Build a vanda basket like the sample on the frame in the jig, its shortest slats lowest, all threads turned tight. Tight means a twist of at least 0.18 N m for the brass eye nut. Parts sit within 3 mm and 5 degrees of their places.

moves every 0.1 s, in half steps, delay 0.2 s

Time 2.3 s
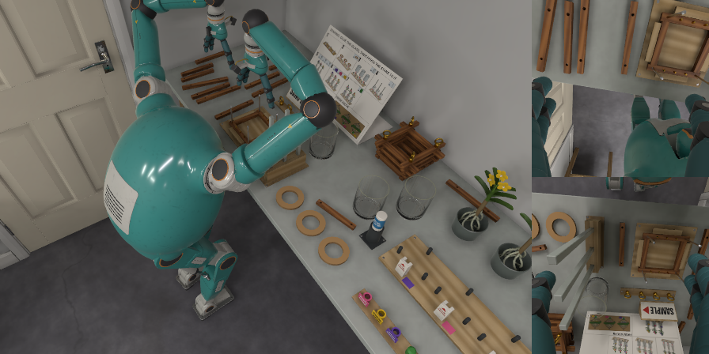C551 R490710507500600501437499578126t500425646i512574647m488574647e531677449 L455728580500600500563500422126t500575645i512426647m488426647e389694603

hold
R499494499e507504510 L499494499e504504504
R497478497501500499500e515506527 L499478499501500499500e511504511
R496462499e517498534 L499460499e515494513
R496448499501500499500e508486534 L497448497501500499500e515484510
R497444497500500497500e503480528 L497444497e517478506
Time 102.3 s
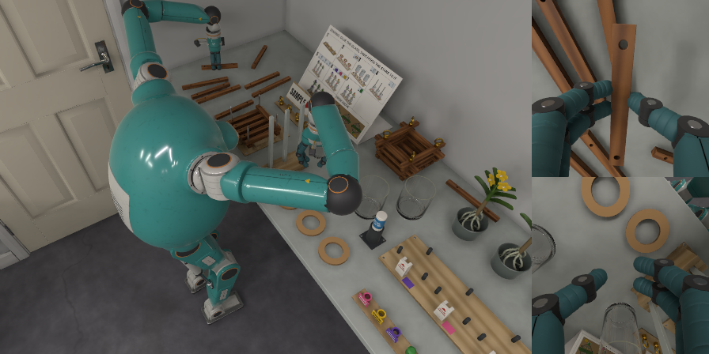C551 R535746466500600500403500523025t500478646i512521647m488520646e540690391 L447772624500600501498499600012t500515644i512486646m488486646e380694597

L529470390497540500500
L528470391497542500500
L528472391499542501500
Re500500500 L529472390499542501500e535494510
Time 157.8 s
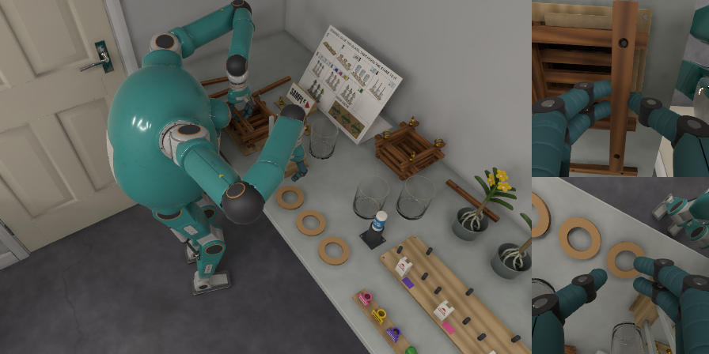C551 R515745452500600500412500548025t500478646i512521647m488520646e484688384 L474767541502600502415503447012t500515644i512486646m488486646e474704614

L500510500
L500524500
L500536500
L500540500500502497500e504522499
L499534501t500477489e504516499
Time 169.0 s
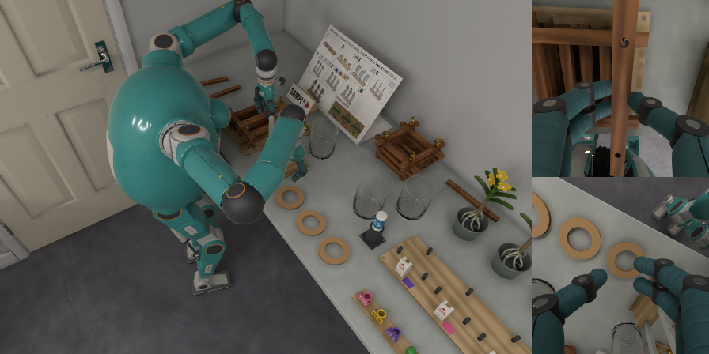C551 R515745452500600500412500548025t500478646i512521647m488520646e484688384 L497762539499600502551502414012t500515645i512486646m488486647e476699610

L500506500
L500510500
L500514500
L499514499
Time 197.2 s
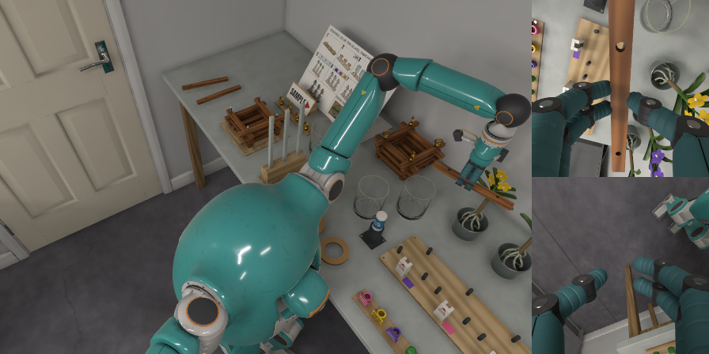C551 R504745269500600499489501599025t500478646i512521647m488520646e430688255 L623703412500600500565500576012t500514644i512485645m488486646e571659464

L418442471e476490507
L425454478e480494506
L445468487e483494503
L465478493
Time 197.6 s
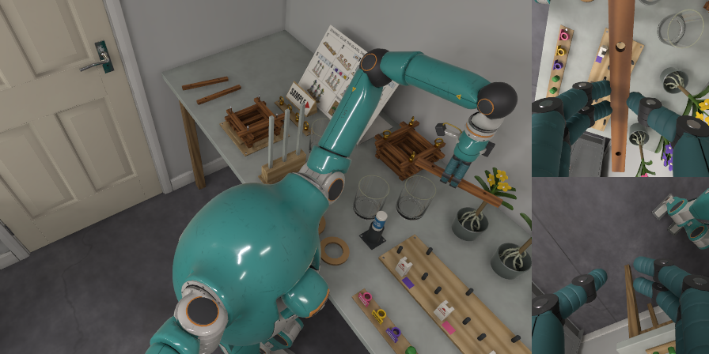C551 R504746269500600500489500599025t500478646i512521647m488520646e430688255 L605691406500600500562500578012t500514644i512485645m488486646e566656465

L483492497500500500500
hold
L500500500
hold
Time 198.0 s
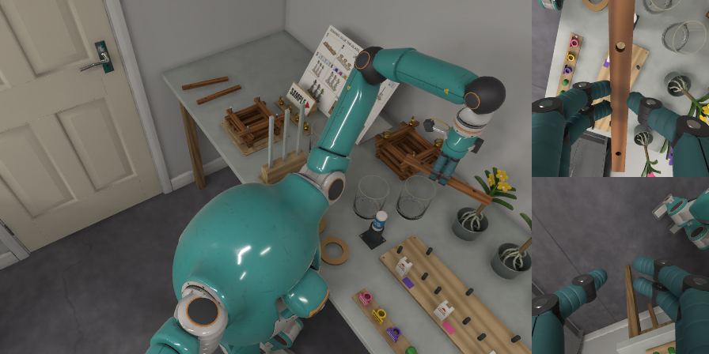C551 R504745269500600500489500599025t500478646i512521647m488520646e430688255 L600688405500600500562500578012t500514644i512485645m488486646e564655465

hold
B500500503
B499501510
B499501519
B499501528
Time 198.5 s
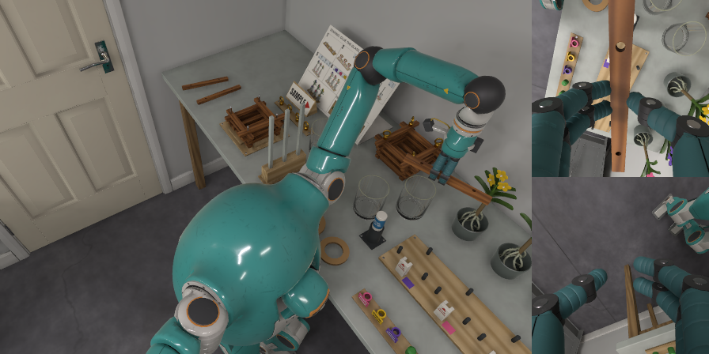C551 R505745269500600500488500599025t500478646i512521647m488520646e431688255 L600688407500600500561500579012t500514644i512485645m488486646e563655466

B498502537
B498502545
B497502552
L500500500 B497503558
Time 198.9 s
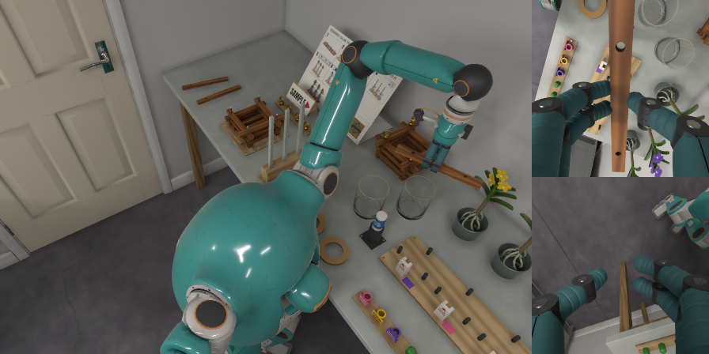C551 R516745273500600500478500597025t500478646i512521647m488520646e445688250 L596688419500600500553500585012t500514644i512485645m488486646e553655474

B497503565
B496503570
B496504574
B496504578
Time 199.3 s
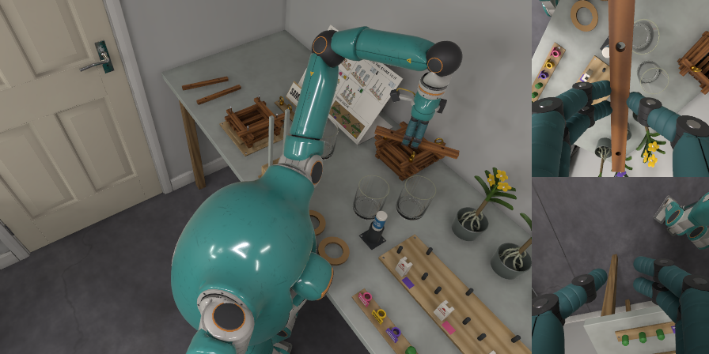C551 R536745281500600500459500591025t500478646i512521647m488520646e470688245 L586688440500600500535500594012t500514644i512485645m488486646e533655486

B496504581
B496504582
B496504581
B495503580
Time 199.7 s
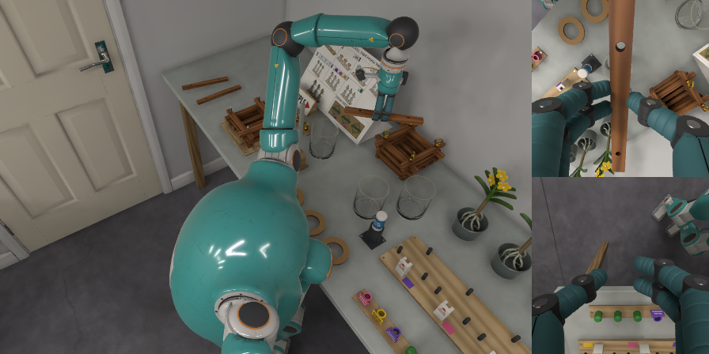C551 R557745297500600500439500579025t500478646i512521647m488520646e502688246 L568688464500600500512500599012t500514644i512485645m488486646e505656495

B495503580
B496504577
B497504573
Lm500519492 B497503568
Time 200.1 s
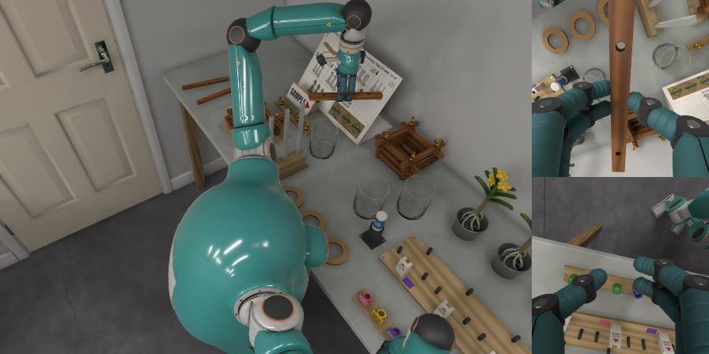C551 R574745317500600500422500562025t500478646i512521647m488520646e532688255 L544688481500600500488500599012t500514644i512485645m488486646e476656497

B497503562
B497503556
B497502549
B498502542
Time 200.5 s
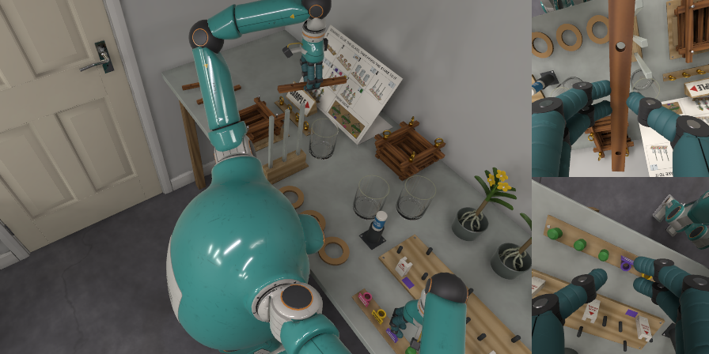C551 R584745338500600500410500544025t500478646i512521647m488520646e555688267 L521688492500600500467500594012t500514644i512485645m488486646e453656494

B498502534
B499501524
B499500515
B500500507
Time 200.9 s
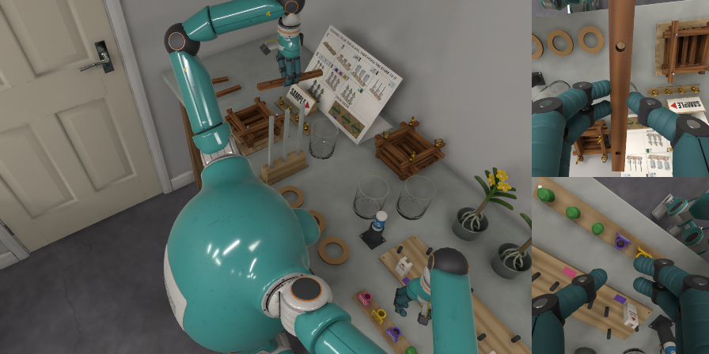C551 R587745347500600500407500536025t500478646i512521647m488520646e566688275 L511688495500600500459500591012t500514644i512485645m488485646e441655490

B500503502
B499507501
B498512503
B497516505
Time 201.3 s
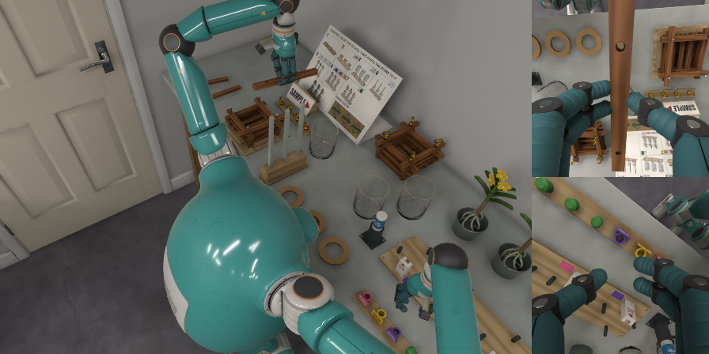C551 R587746349500600500406500535025t500478646i512521647m488520646e566688277 L509688496500600500458500591012t500514644i512485645m488485646e439655490

B497521507
B496525508
B496529509
B495532509
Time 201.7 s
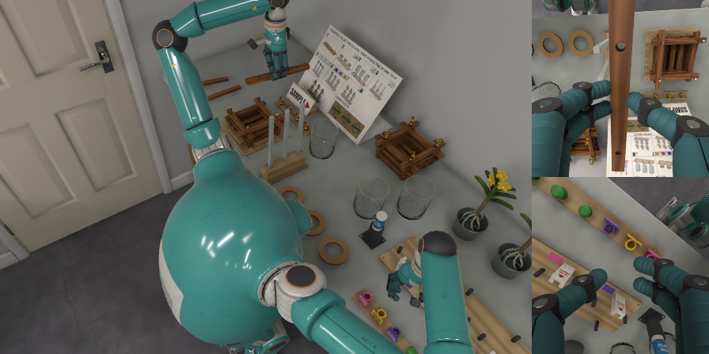C551 R583745358500600500406500533025t500478646i512521647m488520646e564688286 L502688504500600500456500590012t500514644i512485645m488485646e432655497

B495534510
B494535510
B494536511
B494537511
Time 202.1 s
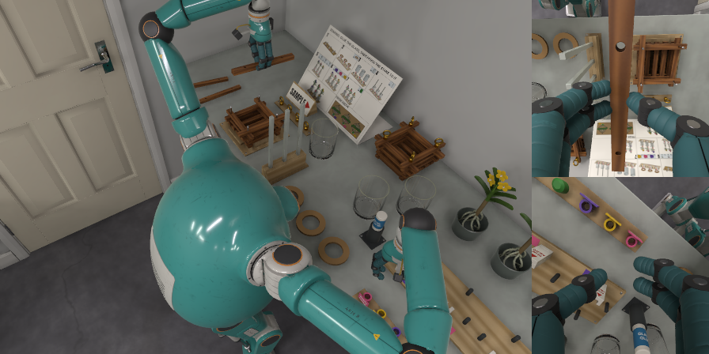C551 R575745374500600500405500530025t500478646i512521647m488520646e558688300 L490688517500600500453500588012t500514644i512485645m488485646e420655507

B495537511
B495536511
B495533510
Li500520491 B495531509
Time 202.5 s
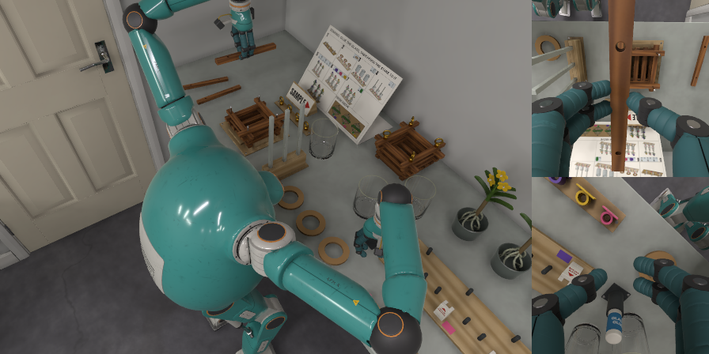C551 R566745392500600500404500527025t500478646i512521647m488520646e552688316 L475688532500600500450500587012t500514644i512485645m488485646e407655518

B496528508
B496524507
B497520506
B498516505
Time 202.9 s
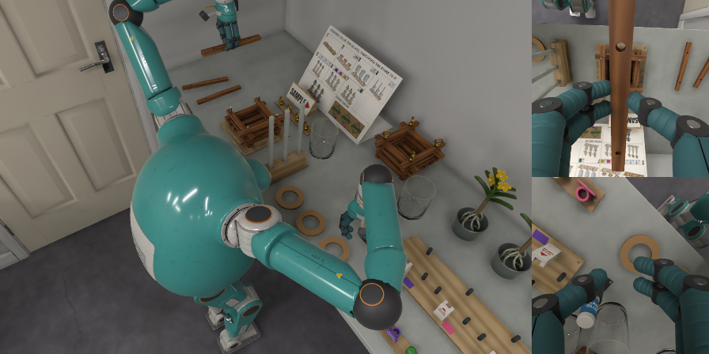C551 R559745404500600500403501524025t500478646i512521647m488520646e547688328 L464688542500600500448500585012t500514644i512485645m488485646e397655527

B498511504
B499506502
hold
hold
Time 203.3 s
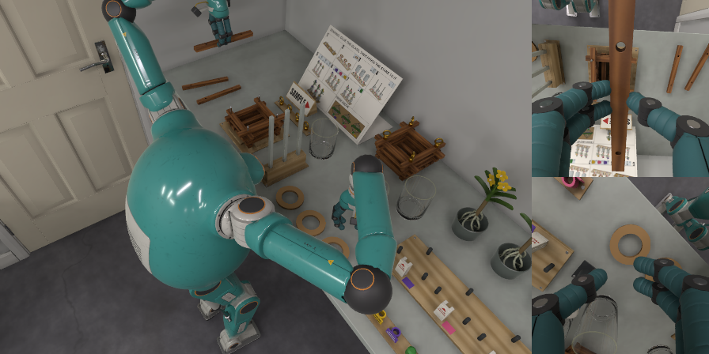C551 R556745408501600500403501523025t500478646i512521647m488520646e545688334 L461688545500600500447500585012t500514644i512485645m488485646e392655530

hold
hold
hold
hold
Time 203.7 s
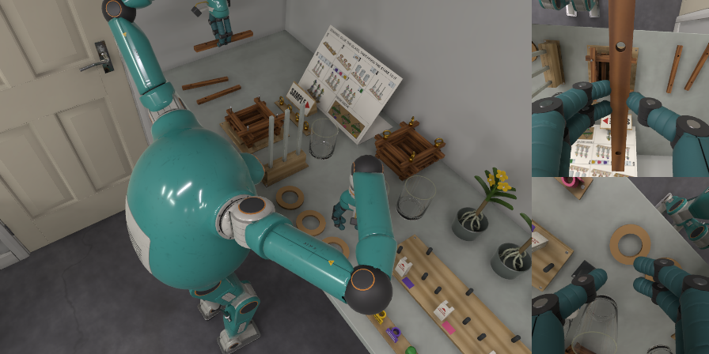C551 R557745408500600500403500524025t500478646i512521647m488520646e545688334 L461688544500600500447500585012t500514644i512485645m488485646e393655530

hold
hold
L504510501
L508524506
L518546513
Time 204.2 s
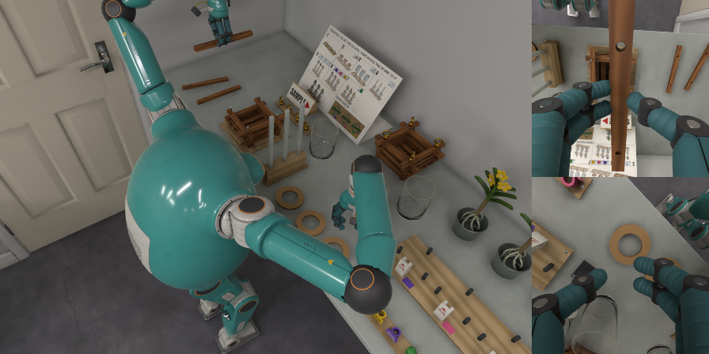C551 R557745408500600500403500524025t500478646i512521647m488520646e545688334 L461688545500600500447500585012t500514644i512485645m488485646e393655530

L525564517
L531582523
L537596526e520524540
L538602527e524530547
